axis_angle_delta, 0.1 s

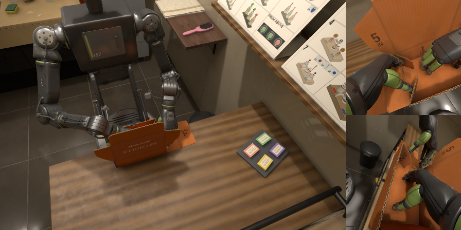R 445 -8 837, 1 1 -100, 21 98 1, 83, tips 16 -3 125, 21 94 126, 4 98 125, -13 98 122, -28 98 106. L 462 122 870, -1 -37 -93, -100 1 1, 77, tips 15 -6 127, 21 -94 128, 4 -101 126, -13 -102 122, -27 -98 106. Base. Camera 963 -26 1734, -55 23 -81, 35 93 3

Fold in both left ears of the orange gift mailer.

right position: -0.2 -0.3 -1.3; rotation: -0.56 0.83 0.04 0.8; gripper: 6.8; thumb: -0.1 0.6 0.0; index: 0.0 -0.1 0.0; middle: 0.0 -0.3 0.0; ring: 0.0 0.0 0.0; little: 0.0 0.0 0.0
left position: 0.1 4.7 0.2; rotation: -0.96 0.28 0.00 6.7; gripper: 6.3; thumb: 0.0 -0.8 0.0; index: 0.0 0.3 0.0; middle: 0.0 0.2 0.0; ring: 0.0 0.0 0.0; little: -0.1 -0.3 -0.2
base: 0.0 0.0 0.0
